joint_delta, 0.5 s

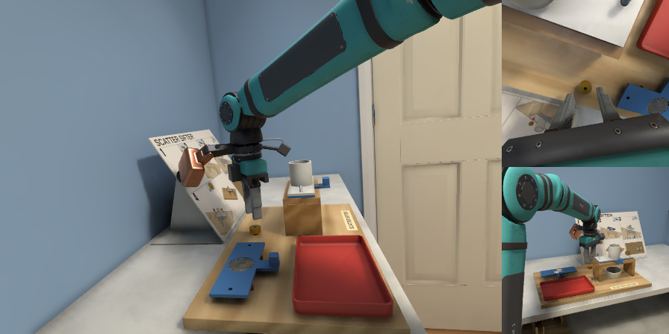R joints -13 8 99 0 73 -71, 716 150 77, 0 0 -100, -99 11 0, 38. Camera 162 400 279, 90 -41 -16, -43 -90 -10

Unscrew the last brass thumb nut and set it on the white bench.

R501492465500544729500
